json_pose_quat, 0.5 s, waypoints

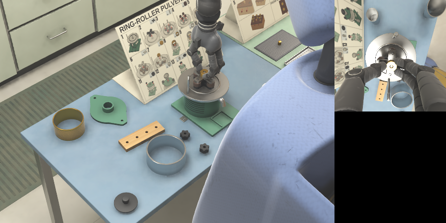R 721 -321 180, -1 -1 -100, -98 -18 1, 19, tips 0 -21 176, 15 20 177, -15 21 178. Base. Camera -312 582 1360, 57 -41 -71, -58 -82 1
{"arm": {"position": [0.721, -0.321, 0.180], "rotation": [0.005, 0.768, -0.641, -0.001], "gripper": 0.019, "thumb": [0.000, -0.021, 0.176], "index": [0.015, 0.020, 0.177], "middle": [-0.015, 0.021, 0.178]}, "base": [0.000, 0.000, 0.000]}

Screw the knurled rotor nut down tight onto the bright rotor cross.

{"arm": {"position": [0.719, -0.324, 0.180], "rotation": [0.003, 0.391, -0.921, -0.004], "gripper": 0.004, "thumb": [0.000, -0.012, 0.173], "index": [0.015, 0.014, 0.175], "middle": [-0.015, 0.014, 0.175]}}
